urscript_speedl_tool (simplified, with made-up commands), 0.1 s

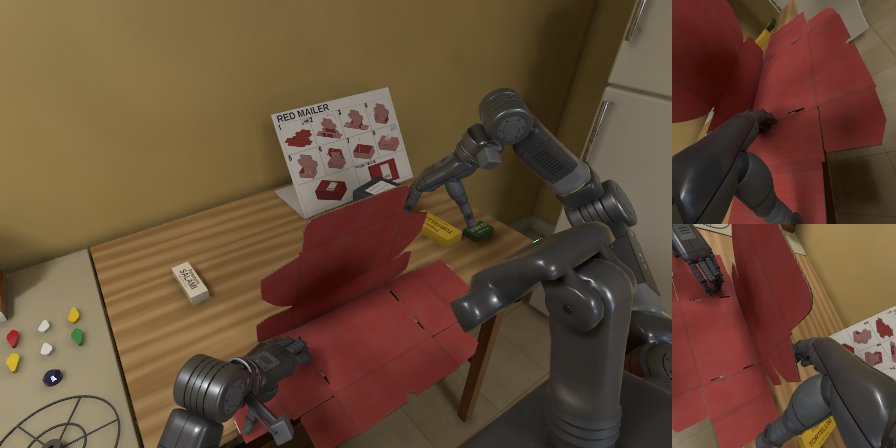R 187 443 643, 13 99 -4, -94 13 32, 96, tips 15 -14 122, 21 111 122, 4 107 124, -13 108 121, -27 103 103. L -109 651 420, -7 98 17, -57 10 -81, 96, tips 14 32 111, 21 -123 114, 4 -122 115, -13 -123 111, -28 -118 91. Base. Camera 1496, -1 57 82, 100 2 0

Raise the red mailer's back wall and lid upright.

right: speedl(in_tool([0.026, -0.037, 0.076, 0.00, -0.09, -0.66]), a=5)
right: rq_move(0)
right: set_thumb([0.000, 0.000, 0.000])
right: set_index([0.000, 0.000, 0.000])
right: set_middle([0.000, 0.000, 0.000])
right: set_ring([0.000, 0.000, 0.000])
right: set_little([0.000, 0.000, 0.000])
left: speedl(in_tool([0.000, 0.000, 0.000, 0.00, 0.00, 0.00]), a=5)
left: rq_move(0)
left: set_thumb([0.000, 0.000, 0.000])
left: set_index([0.000, 0.000, 0.000])
left: set_middle([0.000, 0.000, 0.000])
left: set_ring([0.000, 0.000, 0.000])
left: set_little([0.000, 0.000, 0.000])
set_base([0.000, 0.000, 0.00])
